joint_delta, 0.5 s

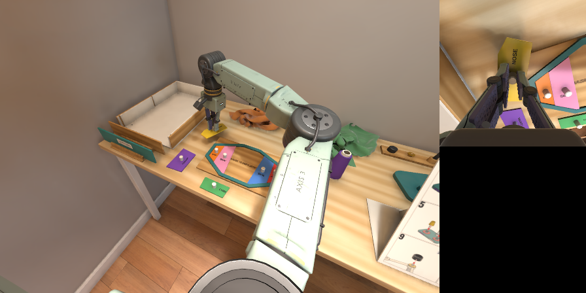R joints 14 102 -86 77 -80 96 -91, 770 250 70, 1 0 -100, -44 -90 0, 12. Torso joints 556. Base. Camera 233 28 510, 68 25 -69, 34 -94 0

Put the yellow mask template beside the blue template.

R696524514675547480950488 B500500500
